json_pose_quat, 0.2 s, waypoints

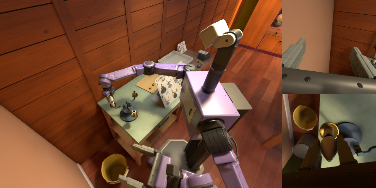R 657 -204 213, -1 0 -100, -46 -89 0, 34. L 432 364 546, 94 -34 -7, -35 -93 -13, 94. Base. Camera 380 496 1001, 3 -69 -72, -100 -1 -4
{"right": {"position": [0.657, -0.204, 0.213], "rotation": [0.001, 0.972, -0.236, -0.005], "gripper": 0.034}, "left": {"position": [0.432, 0.364, 0.546], "rotation": [0.074, 0.710, -0.175, 0.678], "gripper": 0.094}, "base": [0.000, 0.000, 0.000]}

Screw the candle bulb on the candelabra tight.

{"right": {"rotation": [0.004, 0.864, -0.503, -0.004], "gripper": 0.031}, "left": {"position": [0.433, 0.363, 0.546]}}
